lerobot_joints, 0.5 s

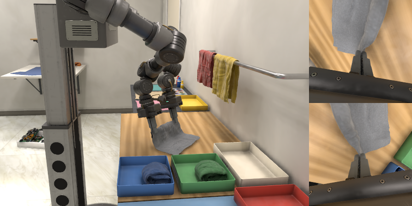R joints 63 -15 -131 94 -77 -37 158, 316 -44 80, 25 -19 -95, 75 -58 32, 3. L joints 67 18 -125 98 -33 -37 30, 426 99 79, 24 -19 -95, -75 59 -31, 3. Torso joints 941. Base. Camera 300 -1165 537, 1 96 -28, 100 -1 1
{"right_j1.pos": 63.3, "right_j2.pos": -14.7, "right_j3.pos": -131.3, "right_j4.pos": 93.8, "right_j5.pos": -77.0, "right_j6.pos": -36.5, "right_j7.pos": 158.3, "right_grip.pos": 2, "left_j1.pos": 67.3, "left_j2.pos": 18.0, "left_j3.pos": -124.7, "left_j4.pos": 98.4, "left_j5.pos": -33.2, "left_j6.pos": -37.2, "left_j7.pos": 29.9, "left_grip.pos": 2, "t1.pos": 941.5, "forward.pos": 0.0, "left.pos": 0.0, "turn_left.pos": 0.0}

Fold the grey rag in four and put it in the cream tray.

{"right_j1.pos": 56.0, "right_j2.pos": -15.5, "right_j3.pos": -130.7, "right_j4.pos": 85.4, "right_j5.pos": -76.0, "right_j6.pos": -40.6, "right_j7.pos": 152.9, "right_grip.pos": 0, "left_j1.pos": 60.8, "left_j2.pos": 21.0, "left_j3.pos": -123.9, "left_j4.pos": 96.0, "left_j5.pos": -26.7, "left_j6.pos": -39.7, "left_j7.pos": 21.1, "left_grip.pos": 1, "t1.pos": 941.0, "forward.pos": 0.0, "left.pos": 0.0, "turn_left.pos": 0.0}
